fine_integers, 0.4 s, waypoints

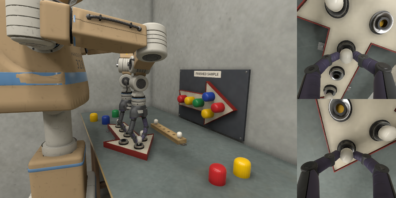R 316 -40 62, 0 1 -100, 84 54 0, 22, tips 0 -19 146, 0 19 146. L 293 108 63, 0 0 -100, -86 -52 0, 22, tips 0 19 146, 0 -19 147. Base. Camera 154 -757 351, 27 95 -16, 96 -27 0
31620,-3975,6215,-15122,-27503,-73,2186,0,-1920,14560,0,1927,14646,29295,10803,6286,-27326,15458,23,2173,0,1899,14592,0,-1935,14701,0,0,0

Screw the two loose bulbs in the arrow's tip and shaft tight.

31665,-3908,6184,-9636,-29924,-8,2879,0,-2320,14560,0,2300,14639,29306,10849,6334,-29682,10269,64,3061,0,2399,14592,0,-2335,14701,-44,16,-10
